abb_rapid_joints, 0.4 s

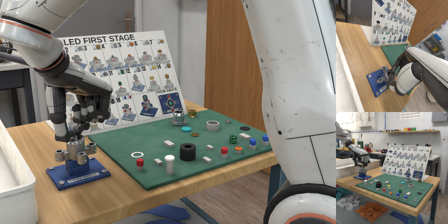R joints -18 13 106 -62 70 81, 620 48 90, 1 1 -100, 50 -87 0, 0, tips 24 52 155, 26 78 157, 9 63 96, -14 59 85, -31 57 77. Torso joints 448. Base. Camera -97 340 406, 75 -57 -32, -61 -79 0
MoveAbsJ [-17.8,12.8,105.9,-62.1,70.2,80.6], vmax, fine, tool0;
g_MoveTo 0.0;
Set_thumb [24.4,51.9,154.7];
Set_index [26.0,78.3,156.7];
Set_middle [8.9,62.6,95.7];
Set_ring [-14.5,59.1,84.9];
Set_little [-30.8,57.0,77.1];
Set_torso [447.8];
Set_base [0.0,0.0,0.0];

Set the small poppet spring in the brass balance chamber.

g_MoveTo 6.4;
Set_thumb [24.4,44.2,154.7];
Set_index [25.1,87.0,156.6];
Set_middle [8.8,62.6,98.7];
Set_ring [-14.5,59.1,87.9];
Set_little [-30.8,57.0,79.1];
Set_base [-0.1,-0.2,0.0];
